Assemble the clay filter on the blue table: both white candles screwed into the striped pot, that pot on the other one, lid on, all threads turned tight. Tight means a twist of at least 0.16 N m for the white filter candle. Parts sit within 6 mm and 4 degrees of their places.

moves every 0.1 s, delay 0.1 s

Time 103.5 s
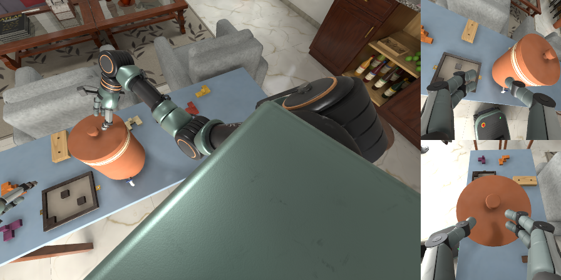C562 R404633346447580472452499588057t500462645i512536647m488537647e491608312 L355640283490575566580466551050t500534645i512467646m488467646e416618191

R546492513
R544492512
R534493509
R521496506
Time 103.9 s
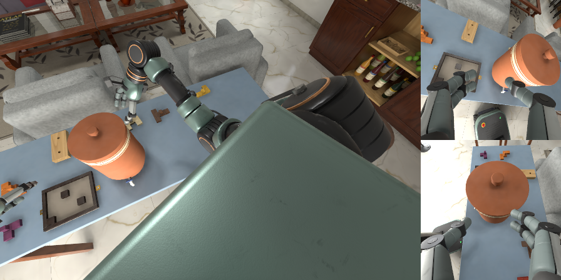C562 R423630352447580472452499588069t500457645i512542647m488543647e505614317 L355640283490575566580467550050t500534645i512467646m488467646e416618190

R510498502
R503499500
hold
hold
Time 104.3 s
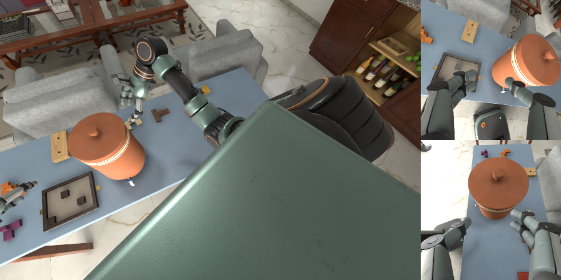C562 R427629353447580472452499588069t500456645i512543646m488543647e510615319 L355640283490575566580467551050t500534645i512467646m488467646e416618191

hold
hold
hold
hold
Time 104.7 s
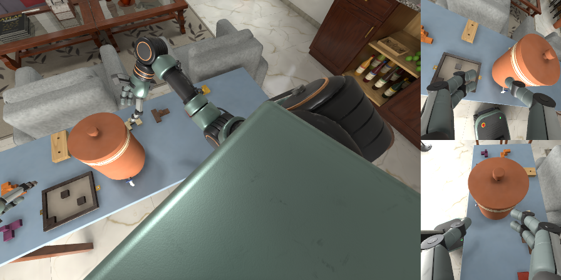C562 R427629353447580472452499588069t500456645i512543646m488543647e510615319 L355640283490575566580467551050t500534645i512467646m488467646e416618191

hold
hold
hold
hold
